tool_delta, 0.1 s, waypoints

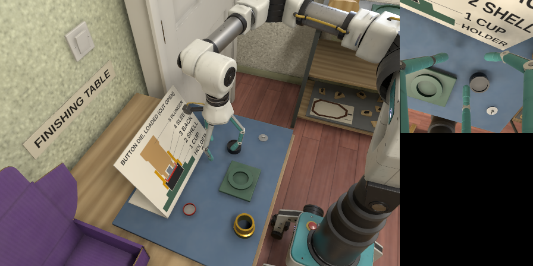R 14 714 551, 0 100 0, 52 0 85, 74, tips 0 -43 199, 38 22 200, -38 22 199. Camera 772, -5 76 65, 100 6 0

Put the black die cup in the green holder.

R476542501500501500499t500500500i500500500m500500500
